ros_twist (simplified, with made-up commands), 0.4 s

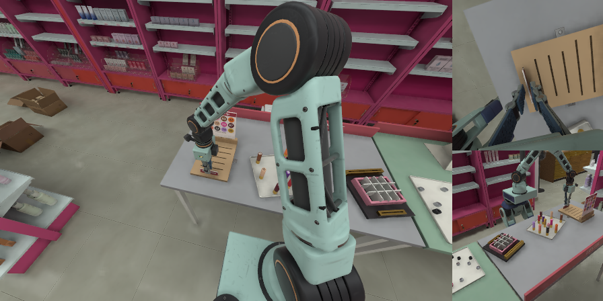R 360 317 65, 0 0 -100, 100 -2 0, 16. Base. Camera -5 151 672, 62 14 -77, 22 -98 0

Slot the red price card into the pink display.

twist: {linear: {x: 0.000, y: 0.000, z: -0.040}, angular: {x: 0.00, y: 0.00, z: 0.00}}
gripper: {position: 0.016}
cmd_vel: {linear: {x: 0.000, y: 0.000}, angular: {z: 0.000}}
